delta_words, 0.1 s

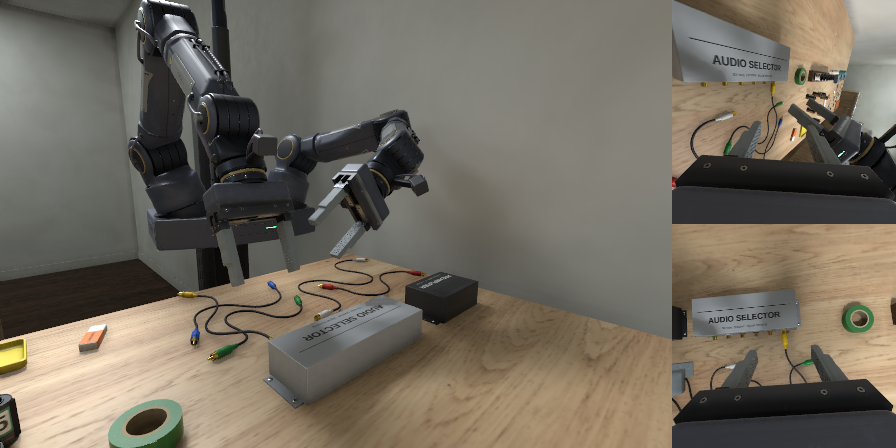R -96 142 445, 26 92 -29, -74 0 -67, 76. L -12 112 530, -60 59 -54, -44 -81 -40, 65. Camera 1061, 0 17 98, 100 0 0

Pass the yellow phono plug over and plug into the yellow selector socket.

R left 1 up 21 away 1 tipaway 0 open 4 L right 0
